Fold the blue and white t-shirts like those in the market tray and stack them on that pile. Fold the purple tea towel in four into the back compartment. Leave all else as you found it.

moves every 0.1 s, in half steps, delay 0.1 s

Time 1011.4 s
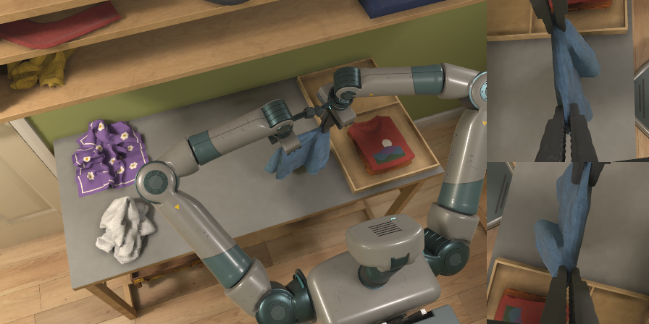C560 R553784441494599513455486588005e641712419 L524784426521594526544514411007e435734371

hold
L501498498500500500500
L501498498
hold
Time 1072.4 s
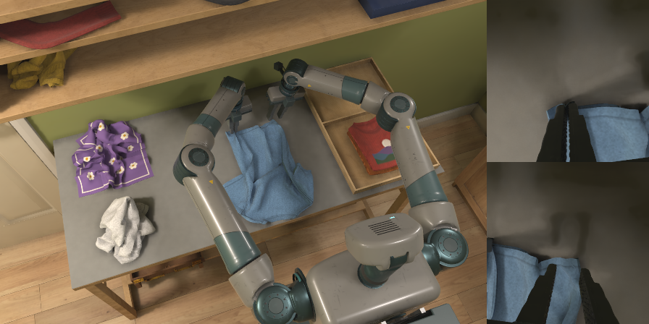C560 R518834489479598504593518533033e606768443 L478839479498600505593500536005e452758394

R505510503501496494500 L466464482503502499500
R502512501502494492500 L462478482502504501500
R501512498502494488500 L456488480e476494481
R501514498503494486500 L453496478500504500500
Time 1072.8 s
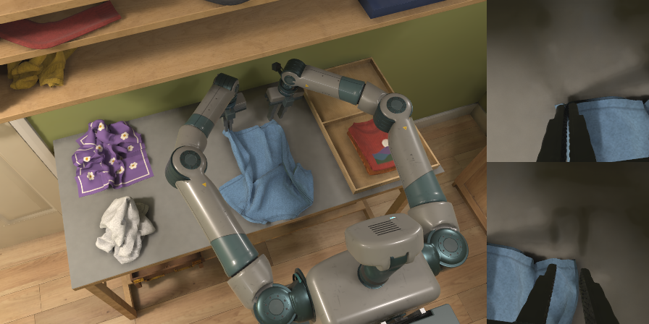C560 R519835490483598504592515535033e603768443 L472833477498600507594499535005e447755390

R501516498501496485500 L449498476500504500500
R501516498501496485500 L448500475500504500500
R501516498500496487500 L453500478
R501512498501498489500 L463500481500502500500
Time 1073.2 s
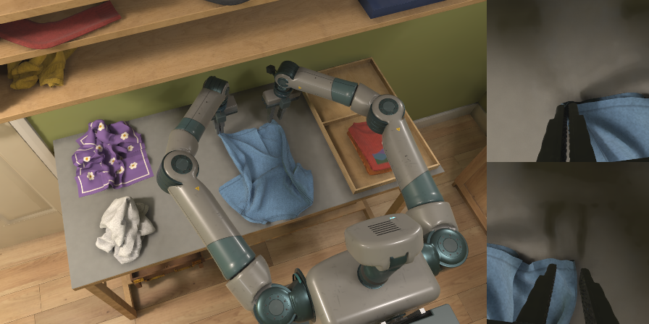C560 R518838490491600504592507538033e596769442 L464833473498600507594499533005e441755386

R504508497501498494500 L477500488
L490498493
hold
hold
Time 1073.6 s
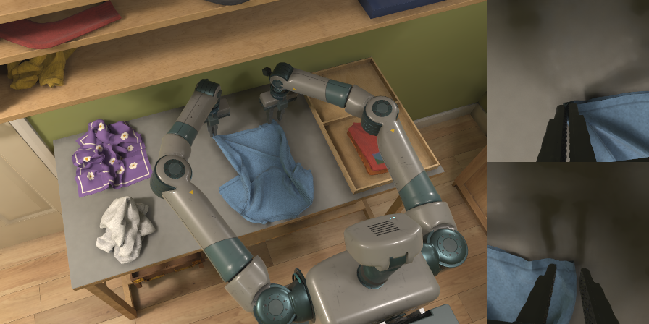C560 R519840490495600504592503539033e594769441 L460834472499600507595499532005e439756385

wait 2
R501504498
R502510496
R502516496
R502516496
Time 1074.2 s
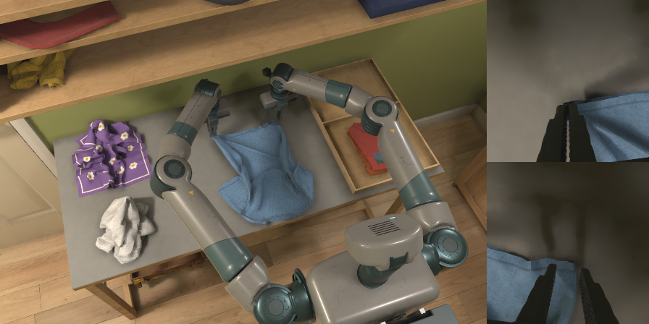C560 R518841490495600504592503539033e594770442 L460834471498600507595499532005e439756385

R502518496
R502516496
R502512496
hold
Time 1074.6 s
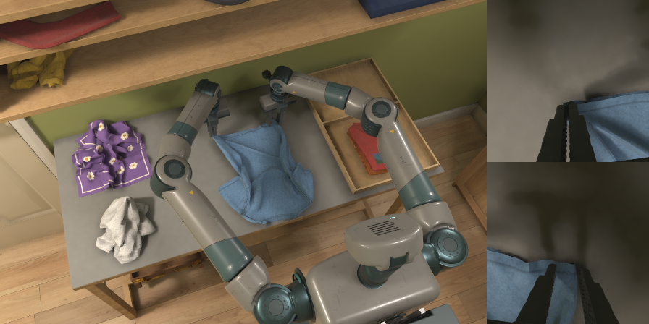C560 R518844489495600504592503539033e595771442 L460834471498600507595499532005e439756385

hold
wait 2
R503500499
R503502499
R503504499
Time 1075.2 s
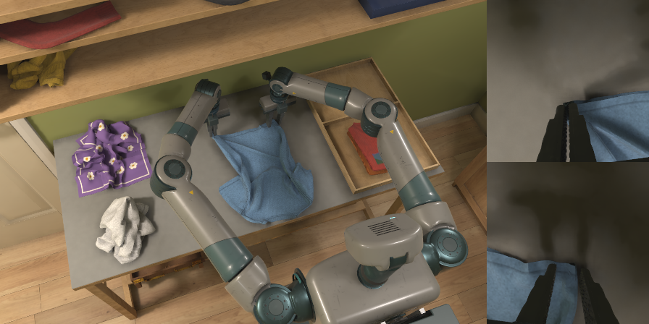C560 R518845489495600504592503539033e595772442 L460834471498600507595499532005e439756385

R501506498
R501506498
R501506498500502500494
R501506498
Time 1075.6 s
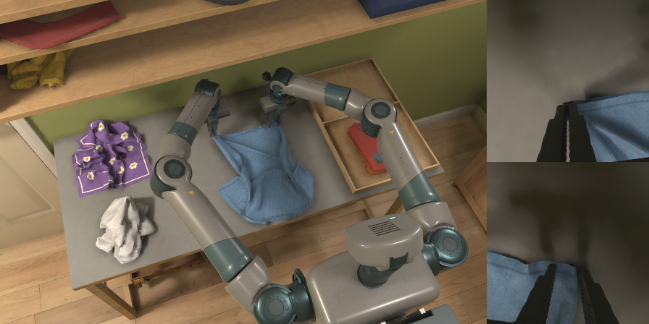C560 R518845490495600504592503539032e594772442 L460834471498600507595499532005e439756385

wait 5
R503504499
hold
hold
R503504499503500499493
hold
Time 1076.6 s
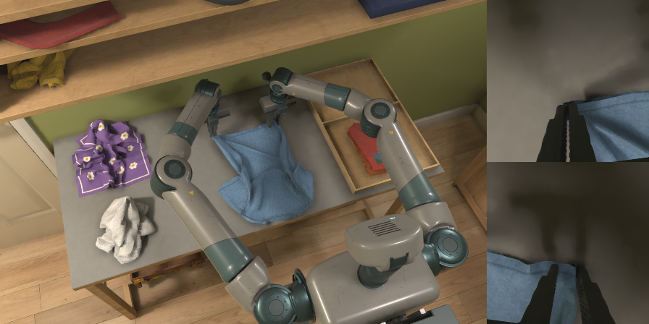C560 R518845489495600504592503538027e594772442 L460834471498600507595499532005e439756385

R504504500501500498497
R505506498500500500500
R505504498500500500495
hold
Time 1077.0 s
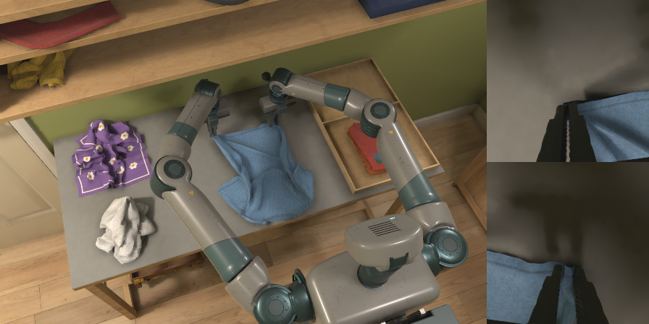C560 R518845489495600504592503538014e594772442 L460834471499600507595499532005e439756385

hold
R504506500
R504506500501500498493
R504504500501500498493
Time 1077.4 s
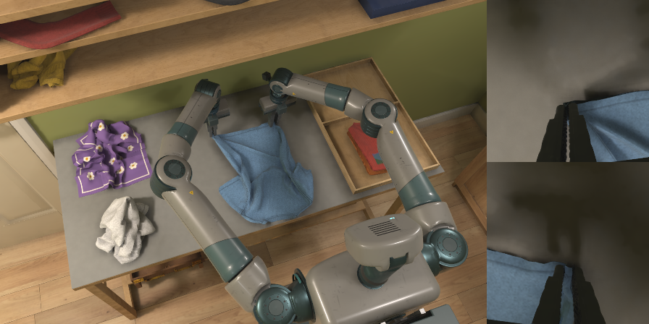C560 R518845489494600504592504538005e594772442 L460834471499600507595499532005e439756385

hold
hold
hold
hold
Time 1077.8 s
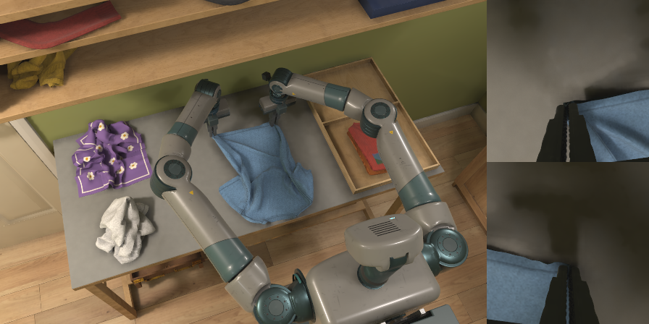C560 R518845489495600504592503538005e594772442 L460834471499600507595499532005e439756385

hold
hold
hold
R505504498
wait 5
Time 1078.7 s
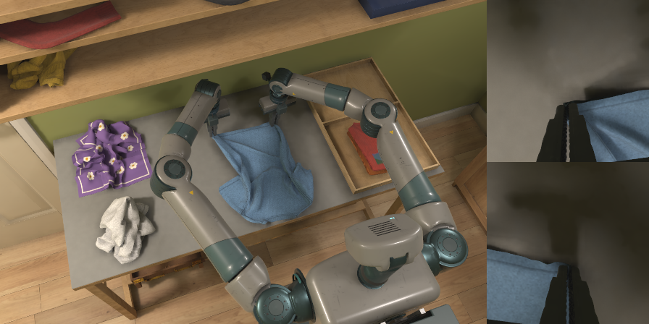C560 R518845489495600504592503538005e594772442 L460834471499600507595499532005e439756385

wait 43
R505498498
R507490499
R510476498
R513462498500500500495
R513450498
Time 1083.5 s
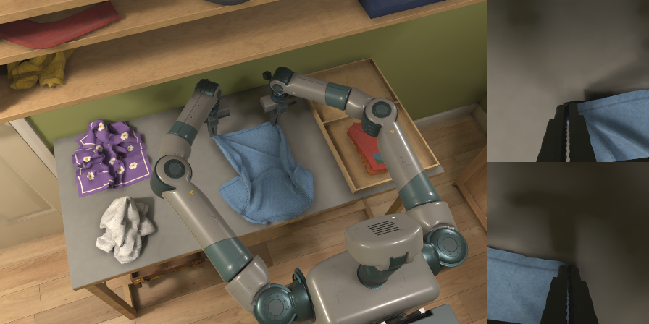C560 R519843490495600504592503538003e595770442 L460834472499600507595499532005e439756385

R513450498
R510456498
R510466498
hold
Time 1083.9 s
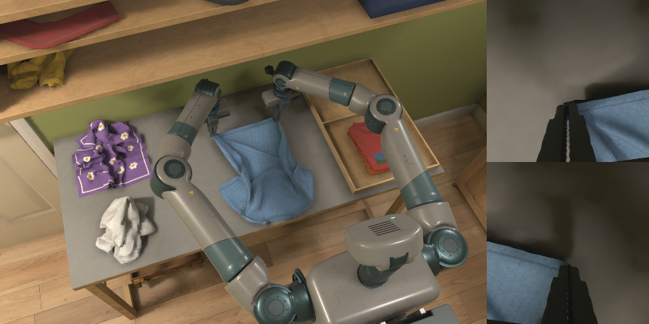C560 R521836489495600504592503538003e597767442 L460834471498600507595499532005e439756385

hold
hold
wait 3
R507488486499500502500 L506490485503502499500
R513478471500502504500 L511480470504500497500
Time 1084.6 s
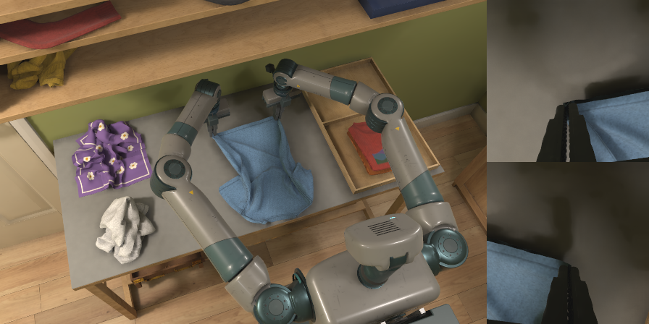C560 R521835489495600504592503538003e598766442 L460834471499600507595499532005e439756384

R523462447503504508500 L518466444508500493500e456470450
R532448426504506513500 L526452423510500489500e443466432
R538438414503508515500 L531444410511500488500e436464419
R538436409503508515500 L533440407511500488500
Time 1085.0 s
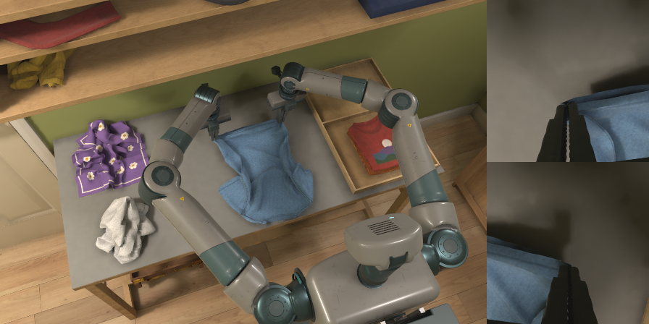C560 R525828479489599507593507536003e612761443 L463828461503599512595493532005e430750374

R535434407502508513500 L533438407510500489500
R533436407503506511500 L531438406509500491500
R531434406503504508500 L531438406507500495500
R533434407503502506500 L529436405506500497500e469468430
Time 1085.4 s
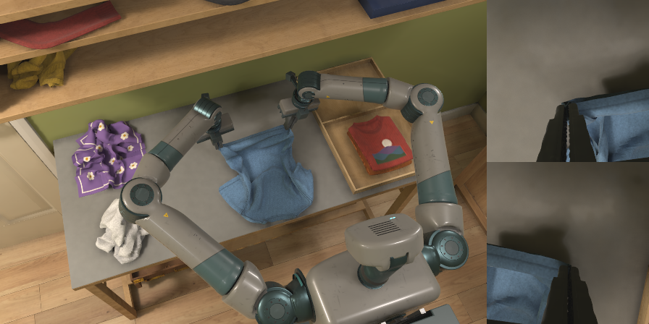C560 R530818465483598511594513532003e625754442 L468818446508598518594487531005e420745360

R533432407504502502500e540450485 L531434406504500500500
R533432407504500502500e534448482 L531432406504498500500
R531430406504500500500 L531430406504498502500
R530430407504500502500 L530430407504500500500
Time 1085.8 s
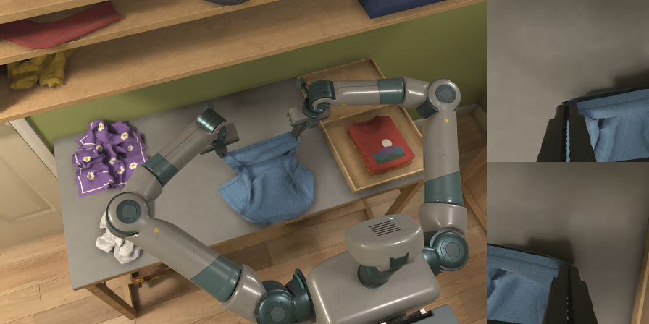C560 R535807450482597514594513532003e632746439 L472807431507597522594486531005e416739348

R530428412504502502500 L528428411504500502500
R528426415 L529424414
R527422417 L527420417
R527418422e512442472 L526416419500500500500e502462454
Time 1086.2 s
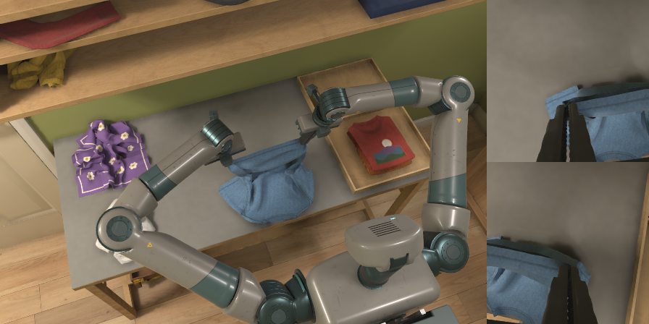C560 R539795436481597516594514532003e636737435 L476796417507597524594486531005e414734339

R526412423 L524414423e504460453
R525410425 L525412425
R525408425 L525410425
R524410427 L524408427
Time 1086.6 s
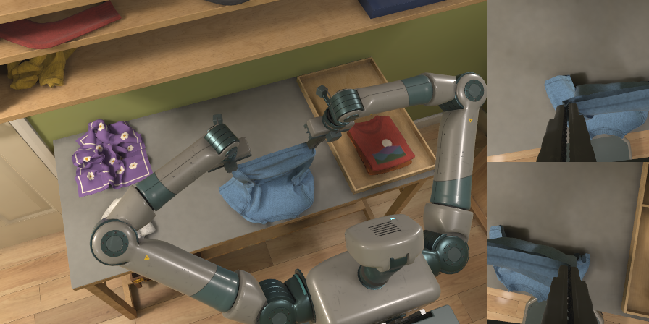C560 R542781424481597516594514532003e638727430 L480782405507597525594486531005e415728330

R524408427 L524408427
R524408427e505440460 L524406427
R524406427 L526406428
R525408425 L527408426e519458463
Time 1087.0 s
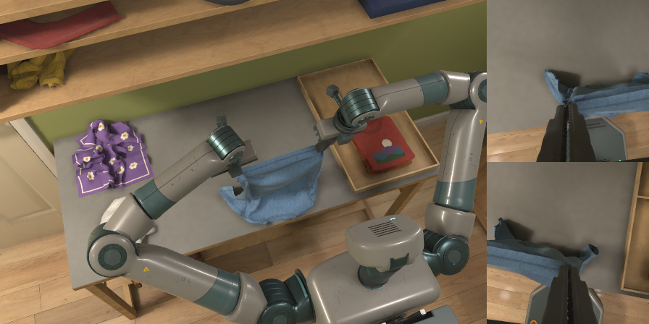C560 R546767412481597516594513532003e639718424 L483767393507597525594485531005e416723324

R525410425 L527410426e520458461
R525410425 L525410425
R525410425 L526410423
R525412425 L524412423
